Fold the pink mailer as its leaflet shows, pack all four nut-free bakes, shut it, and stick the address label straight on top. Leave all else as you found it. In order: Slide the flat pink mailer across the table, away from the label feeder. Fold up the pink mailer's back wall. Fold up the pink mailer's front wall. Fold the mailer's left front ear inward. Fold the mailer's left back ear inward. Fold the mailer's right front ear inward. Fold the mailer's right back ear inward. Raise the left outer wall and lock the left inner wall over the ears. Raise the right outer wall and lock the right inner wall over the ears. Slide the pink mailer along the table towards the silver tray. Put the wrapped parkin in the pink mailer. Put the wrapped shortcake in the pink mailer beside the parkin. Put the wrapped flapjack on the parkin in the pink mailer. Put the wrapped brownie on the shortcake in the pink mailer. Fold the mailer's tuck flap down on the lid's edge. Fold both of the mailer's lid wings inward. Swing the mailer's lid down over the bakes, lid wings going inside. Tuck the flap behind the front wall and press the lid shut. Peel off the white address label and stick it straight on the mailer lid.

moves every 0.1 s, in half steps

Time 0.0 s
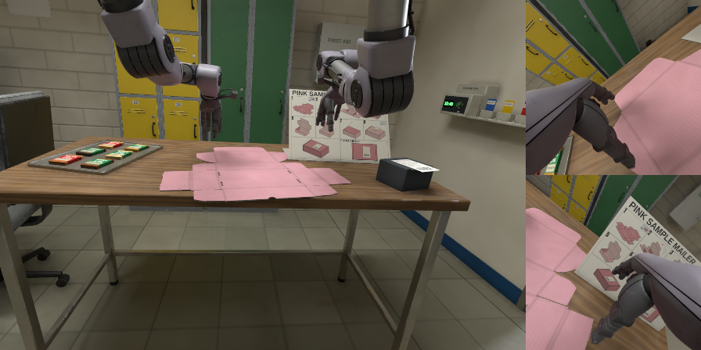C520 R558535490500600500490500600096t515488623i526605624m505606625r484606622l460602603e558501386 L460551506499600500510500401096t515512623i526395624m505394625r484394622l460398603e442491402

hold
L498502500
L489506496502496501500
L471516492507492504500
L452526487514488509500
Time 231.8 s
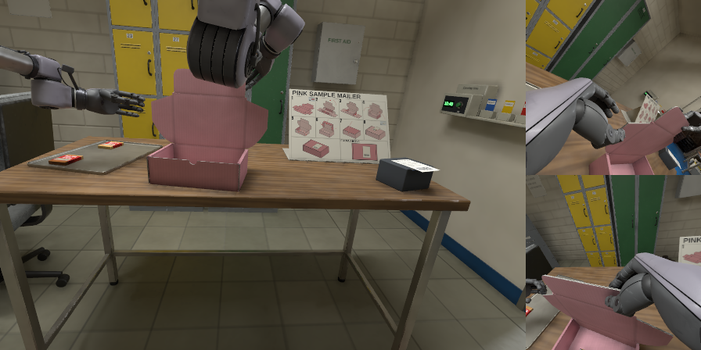C520 R480502467432573502503501600000t515539624i521551625m505551625r489550622l472549609e486492369 L405523469599514497496500400030t515475624i522431625m505430625r487430622l467429609e347481375

Rr500496498
Rr500495498l499498499
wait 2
Rl499500500
R499500496508500500500
R500500492524500498500
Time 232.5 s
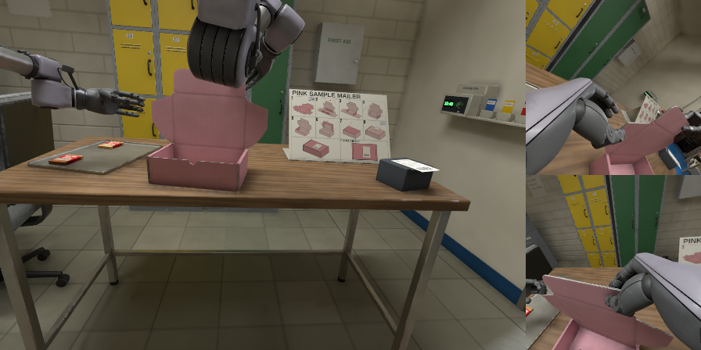C520 R480502467432573503503499600000t515539624i521551625m505550625r489549622l472549609e486492368 L405523469599514497496500400030t515475624i522431625m505430625r487430622l467429609e347481375

R499500488534500498500
R501502487539502499500
R499502488541502499500
R501502485541500499500
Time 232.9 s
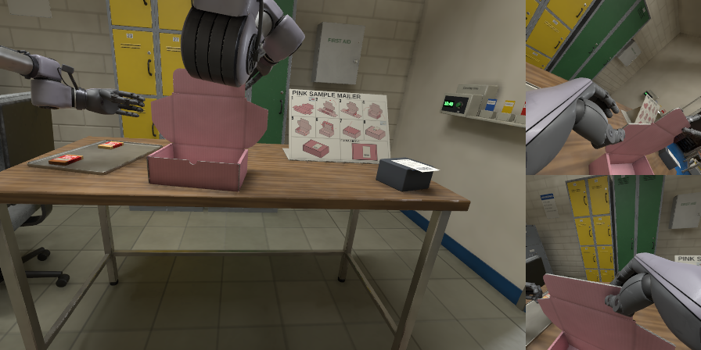C520 R480502465433570523504472596000t516539623i521552626m505550625r489548621l472549609e487491355 L405523469599514496496500400030t515475624i522431625m505430625r487430622l467429609e347481376

R500504484541500499500t503524489i499483492m500493497
R500506484541500499500
R498508484541500499500
R498510484541500499500
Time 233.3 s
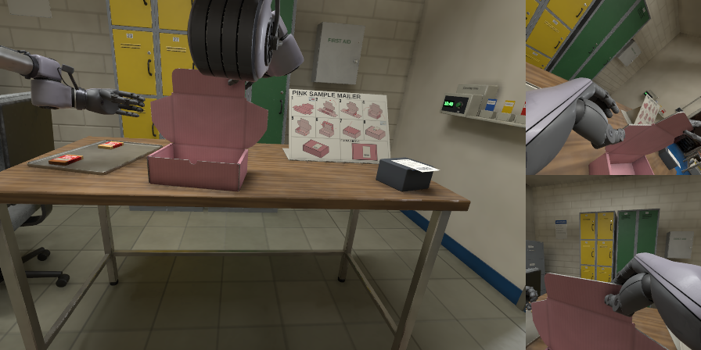C520 R479503463434562542503446584000t517540623i521554626m505549625r489546621l472549609e494489344 L405523469599514496496500400030t515475624i522431625m505430625r487430622l467429609e347481376

R498512482541498500500
R497516480541498500500
R497518480537500499500t500523490i498480491
R498522482533500498500
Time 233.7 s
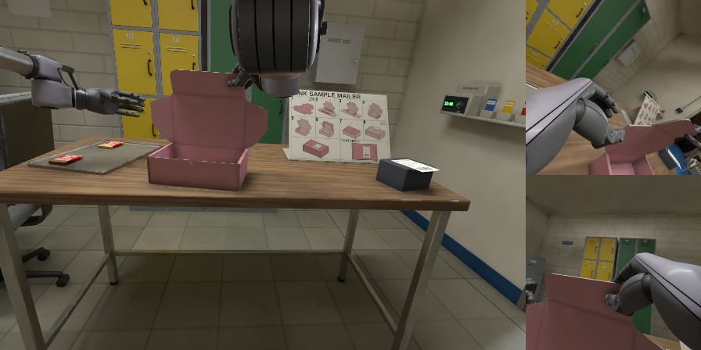C520 R479504459434548558502425566000t518541623i521555626m505550625r489546621l472549609e507486337 L405523469599514496496500400030t515475624i522431625m505430625r487430622l467429609e347481376

R498528482527500500500
R498534482518500500500
R498538484510500500500t501522489i498481492m500492495
R499540486
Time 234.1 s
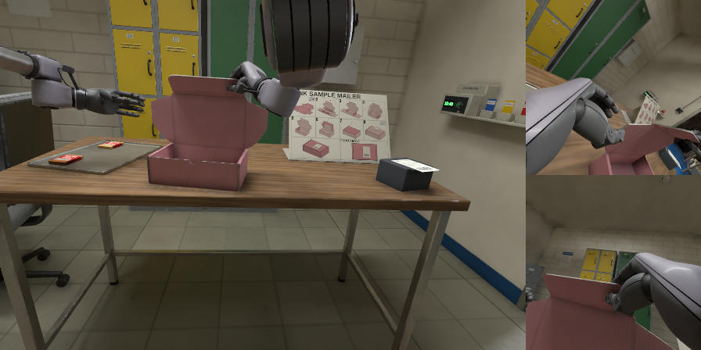C520 R479507456434539565503416554000t517542623i521555626m505553626r489551623l471550609e514485337 L405523469599514497496500400030t515475624i522431625m505430625r487430622l467429609e347481376

R500536490
R500528492
R499520496
hold
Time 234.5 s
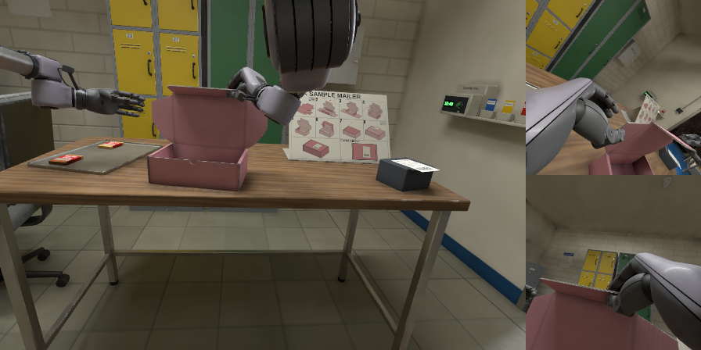C520 R479510455435539565502415552000t515539623i521551625m505553626r489554624l470554610e514485337 L405523469599514497496500400030t515475624i522431625m505430625r487430622l467429609e347481376

hold
R500520492t502521491i499488495m500492496r501493497l501495499
R501524485t501508497i500495498m500497498r500497499l500498500
R499528480492498502500t501500500i500501500m500500499r500499500l500500499
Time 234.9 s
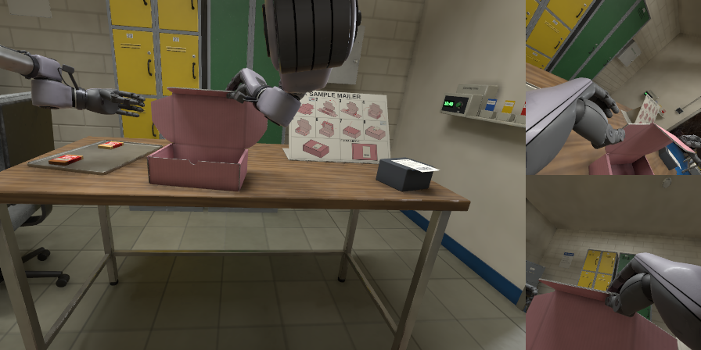C520 R479511454435539566501415552000t515538624i521551625m505554626r488556624l470556611e515485336 L405523470599514497496500400030t515475624i522431625m505430625r487430622l467429609e347481376

R499528480t501500500m500500499r500499500l500500499
R497528480493498504500i500502500m500499500r500498499l500499500
R498528482493498504500t501501499m500499499r500497499l501497499
R496528482491498504500t501500499i500503500m500499499r500497498l501497499
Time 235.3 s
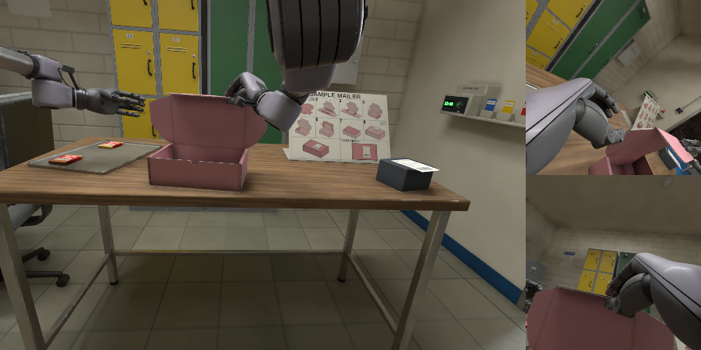C520 R480514451435540565501415553007t514535624i521553625m505559628r488564626l469562612e515484334 L405523469599514497496500400030t515475624i522431625m505430625r487430622l467429609e347481376

R496528482t501496499i501508500m500503498r500501499l500500499
R494528485490498502500t501492500i501511500m500506497r500502497l499503498
R495528489490498502500t501488500i501513500m500509496r500500494l499505497
R497524495488498503500t501485500i501512500m500512497r500501494l498510497
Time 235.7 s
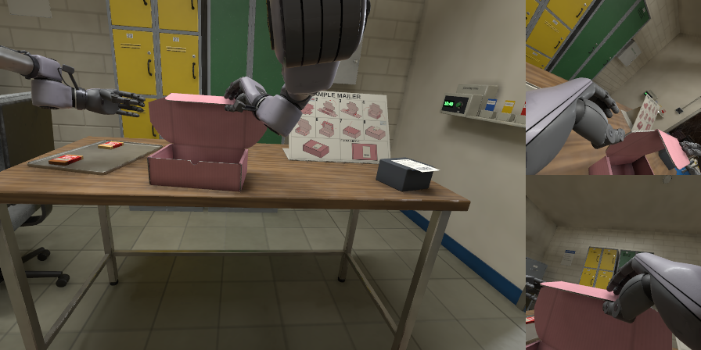C520 R479517448435541564502417555024t515526624i522564625m505566625r487575624l467571610e515484333 L405523469599514497496500400030t515475624i522431625m505430625r487430622l467429609e347481376

R497522497488498503500t500489500i501511500m500509500r500502494l499506498
R498520499490500502500t500496500r500498496l499504499
R500522500490500502500t499501500m500501501
R500522502490500502500t500503500r501493499l501497500
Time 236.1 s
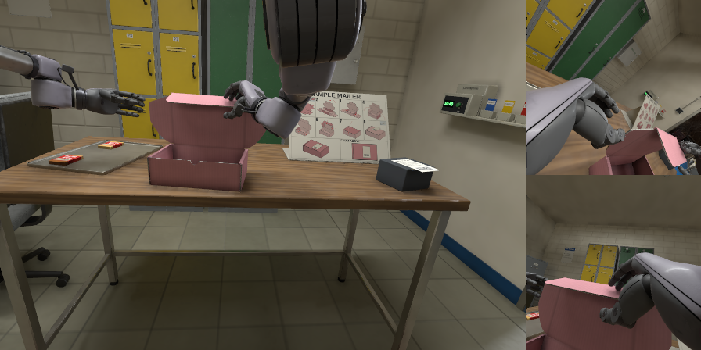C520 R479520448435543562502419559043t515517624i523574625m505575625r486584619l465580608e514484333 L405523469599514497496500400030t515475624i522431625m505430625r487430622l467429609e347481375

R501524504490498502500r501491499
R499522504490498502500r501488500l501497501
R499520502490500502500r501487500
R499514502r501488500
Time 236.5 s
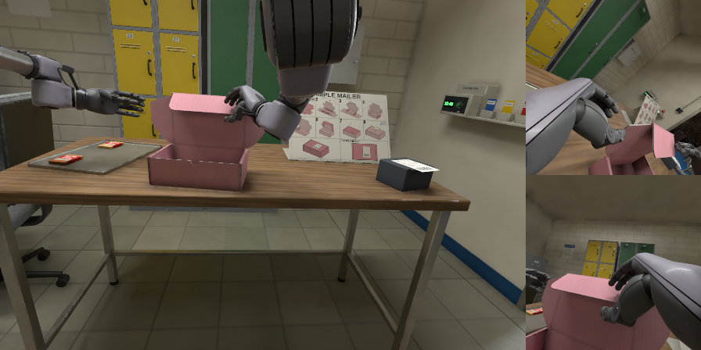C520 R479523448434546560502422562041t515519624i523575625m505575625r486579619l466576608e513484334 L405523469599514497496500400030t515475624i522431625m505430625r487430622l467429609e347481375

Rr501488500l500499501
R499506502r501489500
R499504502498498500500r501491500
Rr500495501
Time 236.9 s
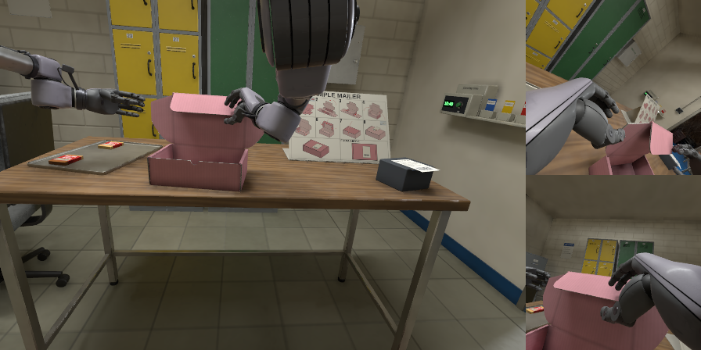C520 R479524448435546560503422563041t515519624i523575625m505575625r487569620l466576609e513485334 L405523469599514497496500400030t515475624i522431625m505430625r487430622l467429609e347481375

Rr500499501
Rr500502501
Rr500503501
R496500501r500504501
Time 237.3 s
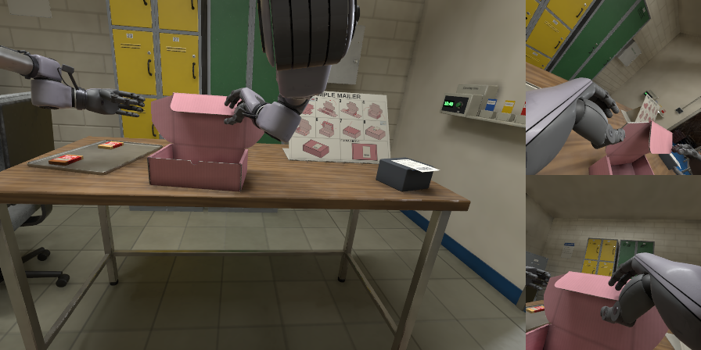C520 R479524448434547559503423563040t515519624i523575625m505575625r487569621l466575609e513485334 L405523469599514497496500400030t515475624i522431625m505430625r487430622l467429609e347481375

Rr500504501
Rr500504501
hold
Rr500501500
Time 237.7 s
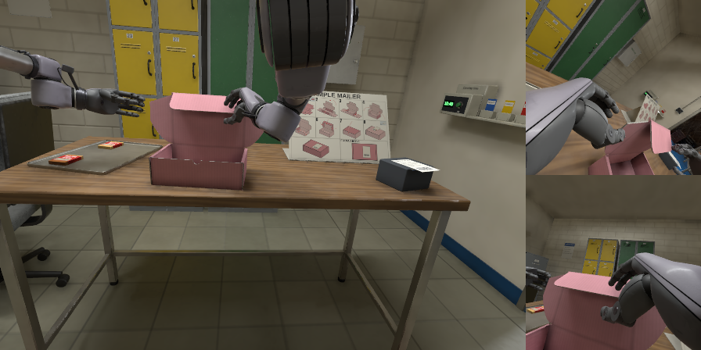C520 R479524448434546559503423563040t515519624i523575625m505575625r487574622l466575609e513485334 L405523469599514497496500400030t515475624i522431625m505430625r487430622l467429609e347481375

hold
R500500500t500501500i500499500m500499500r500497500l500499500
R500488498496500501500t500504500i500495500m500496500r500495500l501496500
R499476494494500499500
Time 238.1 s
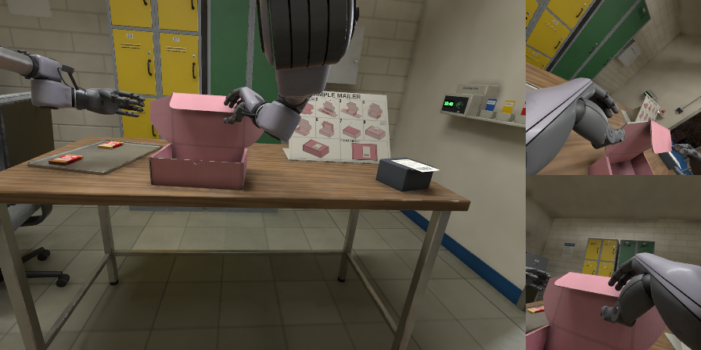C520 R479523448434547559503423564038t515521624i523573625m505574625r487573622l466574609e513484334 L405523469599514497496500400030t515475624i522431625m505430625r487430622l467429609e347481375

R499470494494500499500t500504500m500496500l501496500
R499472496494500501500t500508499i500496499m500498500
R500474500496500501500t501520495i499490498m500495499
R500476500496500501500t503528490i499485496m500493498
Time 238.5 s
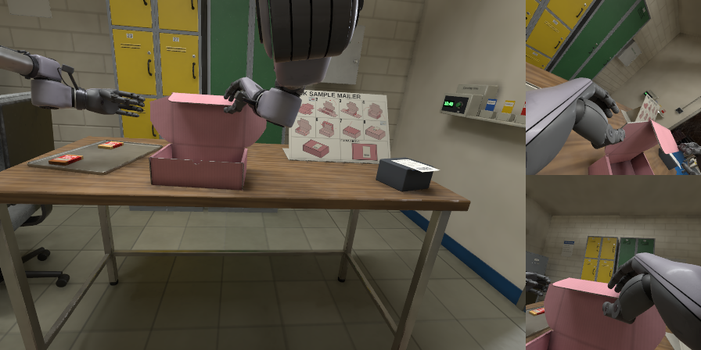C520 R479517447434549557503426567022t515531623i522566624m505569625r487570622l467570609e512483330 L405523469599514497496500400030t515475624i522431625m505430625r487430622l467429609e347481376

R499476502496500501500t502518495i499490498r500496499
R501474506494500501500t499483505i501509502m500503501r500499500
R503470505496500499500t498477507m500505502
R509464504496500499500
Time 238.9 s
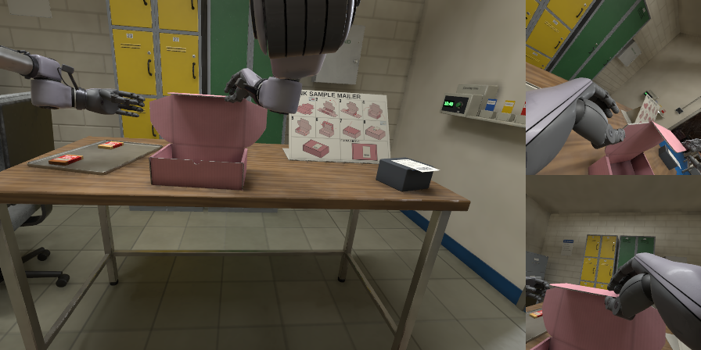C520 R479512448434551555503428569021t516532623i522566625m505568625r487569622l467570609e511482328 L405523469599514497496500400030t515475624i522431625m505430625r487430622l467429609e347481376

R515458501496500501500r500501500
R518454500496500501500
R512470499
hold
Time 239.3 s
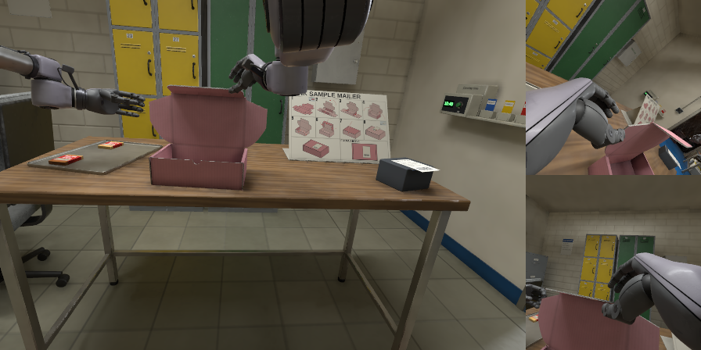C520 R482504448434552554502430571030t515525624i522570625m505569625r487570622l467570609e514480326 L405523469599514497496500400030t515475624i522431625m505430625r487430622l467429609e347481376

hold
hold
hold
hold
R538504505483494514500 L502500500
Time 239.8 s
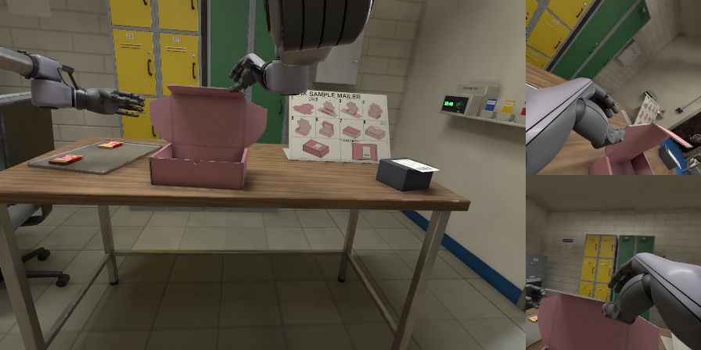C520 R482504448434552554503430571030t515524624i522570625m505569625r487570622l467570609e514480326 L405523469599514497496500400030t515475624i522431625m505430625r487430622l467429609e347481375

R575508513466488529500 L504500499
R593514527457484535500 L510500500498498499500
R582522542455484537500 L508500498
R569532556458484539500 L501500498498498500500
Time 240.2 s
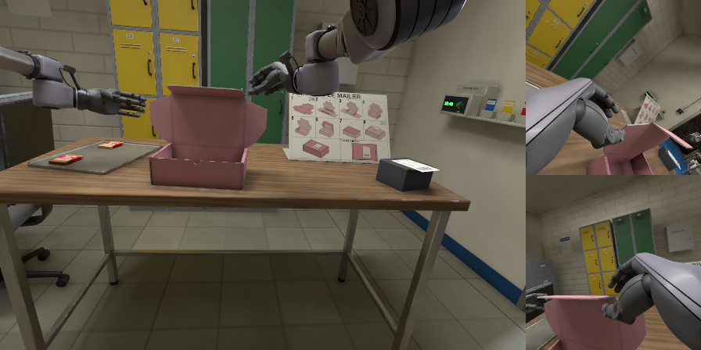C520 R497507452418547533508453588030t515524624i523570625m505569625r487570622l467570609e540476337 L406523469599514497497499400030t515475624i522431625m505430625r487430622l467429609e347481375

R565540565457484537500 L502500500498498500500
R561546566457484537500 L506502499498498500500
R551552560457484535500 L504502499498498500500
R543564549457484535500 L503502497498498500500
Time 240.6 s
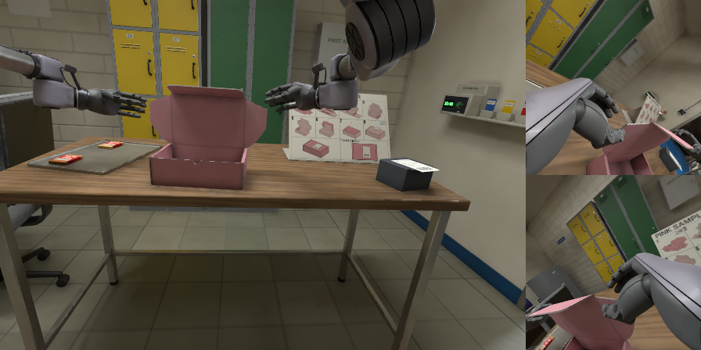C520 R509515464405529511506483598030t515524624i523570625m505569625r487570622l467570609e544481359 L407524469599514498499498400030t515475624i522431625m505430625r487430622l467429609e348481373

R529568536458486533500 L504500499498498500500
R512548516474492521500
hold
hold
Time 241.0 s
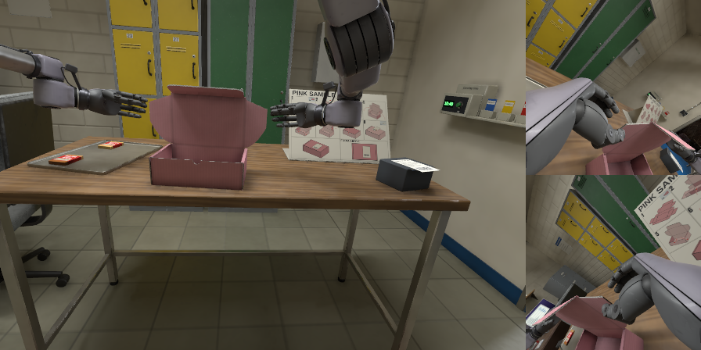C520 R513523469401513500500503600030t515524624i523570625m505569625r487570622l467570609e540483374 L407524469599514499500497400030t515475624i522431625m505430625r487430622l467429609e348481373

R501500498500500498500
hold
R498500500 L502500500
R486504501 L516502500
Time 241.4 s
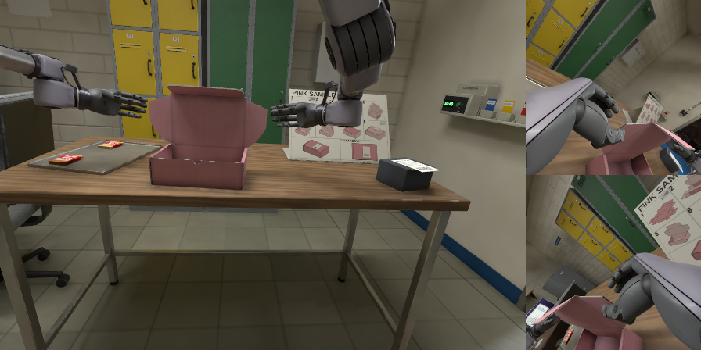C520 R513523468401514500500503600030t515524624i523570625m505569625r487570622l467570609e540483373 L407524469599514499500497400030t515475624i522431625m505430625r487430622l467429609e349481373

R470506503 L535506500500498500500
R461506501 L545506500
R459504500 L545506500
R455506500 L545506500
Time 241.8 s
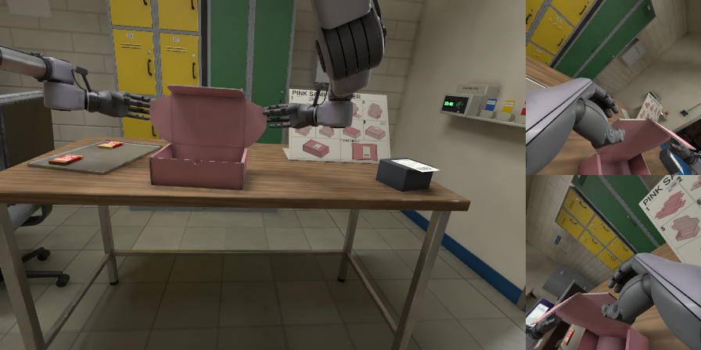C520 R506525469401514500500503600030t515524624i523570625m505569625r487570622l467570609e536485372 L415525468599514500501497400030t515475624i522431625m505430625r487430622l467429609e356485371

R455506500 L543506500
R471504501 L529504499
hold
R500500500
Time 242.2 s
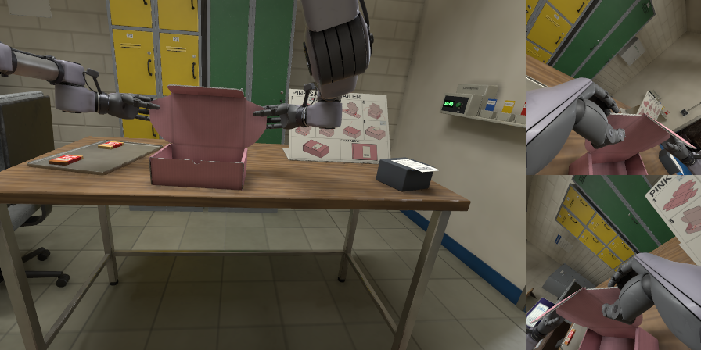C520 R500525469401514500500503600030t515524624i523570625m505569625r487570622l467570609e531487372 L421526468599514500501497400030t515475624i522431625m505430625r487430622l467429609e363487370

hold
L500500500
hold
Rt500503500i500497500m500497500r500496500l501497500 Lt500496500i500503500m500504500r500504500l501503500
Rt500505500i500496500m500495500r500495500l501495500 Lt500495500i500505500m500505500r501506500l501505500
Ri500496500r500495500l501495500 Lt500495500i500505500m500505500
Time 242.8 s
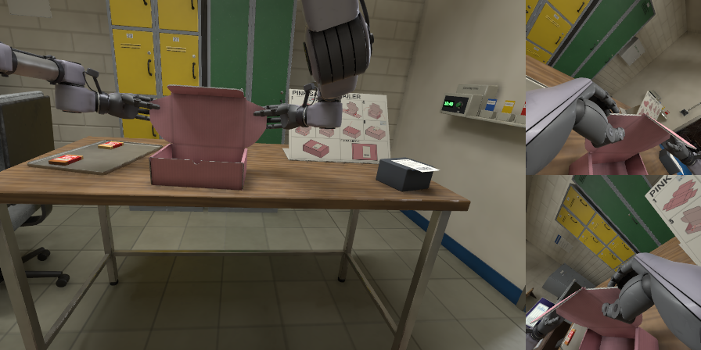C520 R500525469401514500500503600025t515527624i522567625m505567625r487567622l468568609e531487371 L421526468599514500501497400024t515473624i522434625m505434625r488434622l468432609e363487370

Rt500504500i500496500m500495500r500495500l501495500 Lt500495500i500505500m500505500r501506500l501505500
Rt500503500i500496500m500495500r500495500l501495500 Lt500496500i500505500m500505500r501506500l501505500
Rt500503500i500496500m500495500r500495500l501495500 Lt500496500i500505500m500505500r501506500
Rt500503500i500495500m500495500r500494500l501494500 Lt500496500i499505500m500505500r501506499l501505500
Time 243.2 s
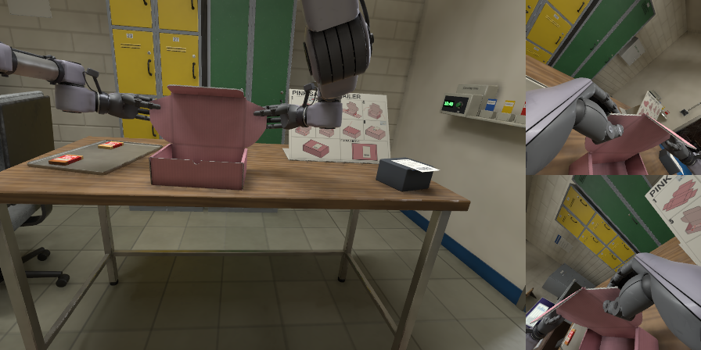C520 R500525469401514500500503600016t515531624i522563625m505561625r488561622l469561610e532487371 L421525468599514500501497400013t515467624i522440625m505440625r488441622l469438609e363487370

Rt500504500i500495500m500495500r500494500l501494500 Lt500495500i499505500m500505500r501506499l501505500
Rt500504500i500495500m500495500r501494500l501494500 Lt500495500i499506500m500505500r501506500l501505500
Rt500504500i500495500m500495500r501494500l501494500 Lt500495500i499506500m500506500l501505500
Rt500504500i500495500m500495500 Lt500495500i500505500m500506500l501505500
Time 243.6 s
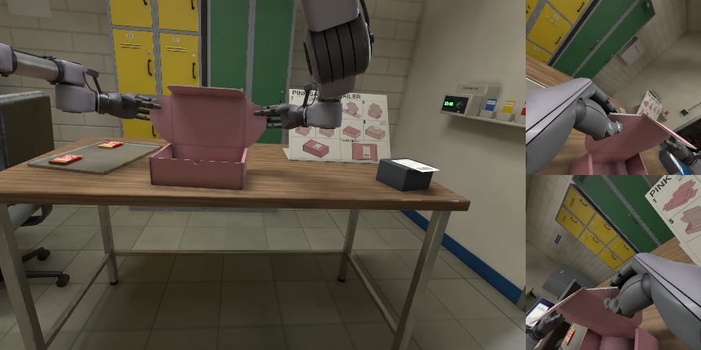C520 R500525469401514500500503600005t515535624i521557625m505555625r489554622l470554610e532487371 L421526468599514500501497400002t515463625i521446626m505446626r489447622l470444609e363487370

Rt500504500i500495500m500496500r500499499 Lt501490497i500505498m500502499r500502499l501506500
Rt500501500m500499500r500498499 Lt502480491i499509495m500503497r500504498
Rt501510497i500496498m500498498l501497500 Lt503472486i499513493m500505496r500505498
Rt502520492i499491496m500495497r500497499 Lm500506496l500502499
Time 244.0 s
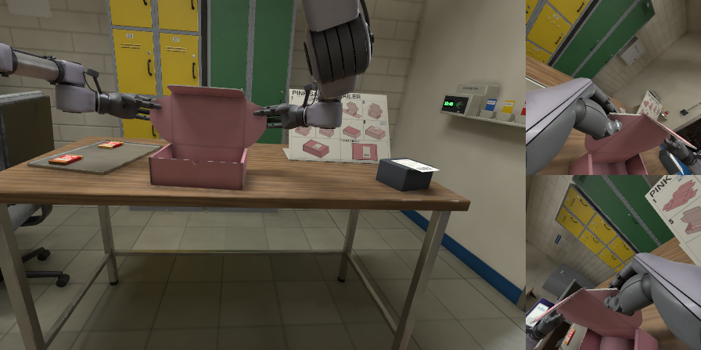C520 R500525469401514500500503600000t515537624i521553625m505553626r489552622l471551610e532487372 L422526468599514500500497400000t515460624i521448625m505447625r489448622l471448610e363487370

Rt503527487i499487493m500492495r500496498 Lt504473488i499515494m500507497l500503499
Rt503525488l500498499 Ll500502499
Rt503525489i499486494m500491496l500497499 Li499515493l500501500
Rt503525489l500497499
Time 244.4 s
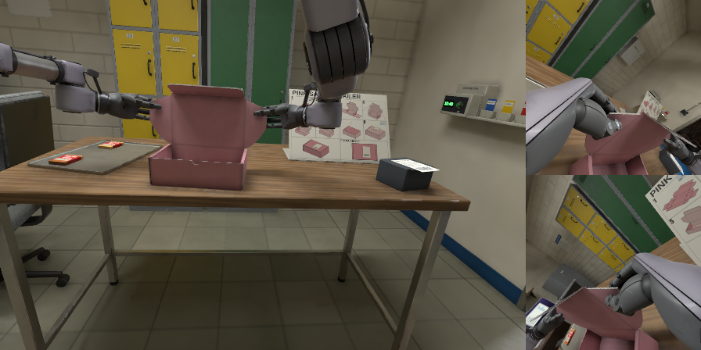C520 R500526469401514500500503600000t515540624i521552625m505552625r489551621l471550609e531487372 L422526468599514500501497400000t515460624i521448625m505448625r489449622l471449609e363487370

Rr500497499l500498499
Rl500498499
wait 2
L498500499
hold
Rt504526488l499499500 Ll499502499
hold
Lr500505498l499501500
R500500500500502500500l499498499 L498500499500498500500l499500500
R501500496500514500500l499498499 L499500496500486500500l499500500
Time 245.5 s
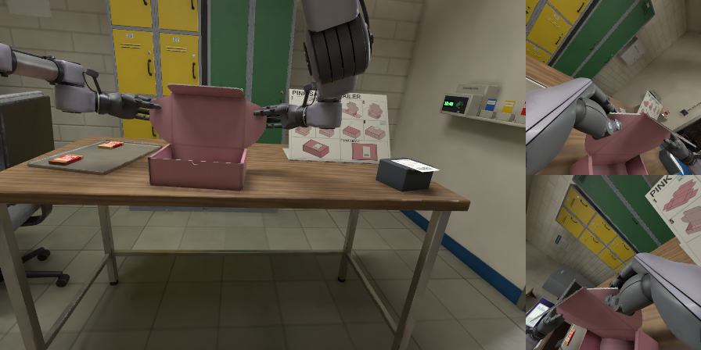C520 R500526469401514500501503600000t515539624i521552625m505551625r489551621l471550609e531487371 L421526468599514501501497400000t515460624i521448625m505448625r489449622l471450609e363487370

R500500492500526500500 L500500492498474500500l499501500
R501502485498534499500l499499500 L503500487498466500500l499501500
R497500488500536498500l499499500 L503498487500464500500l499501500
R495500489500536498500l499498499 L505500486500462500500l499502499
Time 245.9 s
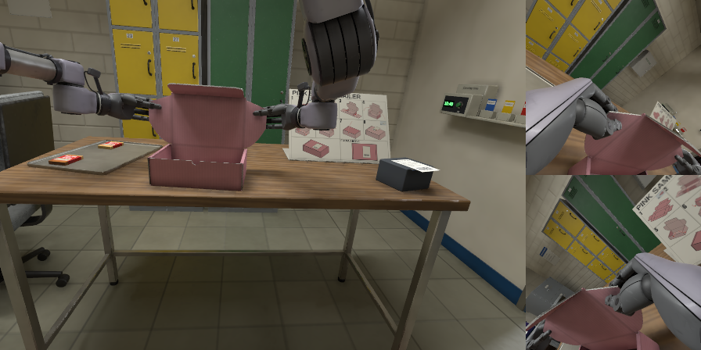C520 R500526468403515521522503598000t515539624i521552625m505551625r489551621l471551610e529488359 L421525467597515521522497403000t515460624i521448625m505448625r489449622l471449609e367486360

R495500487500536500500l499497499 L505500488500464500500l499502499
R493500487500536500500l499497499 L507500488500464500500l499502499
R490500486500534500500l499498499 L509500487500468500500l499501500
R488500484498528500500l499497499 L511500485498472499500t504474488l499502500
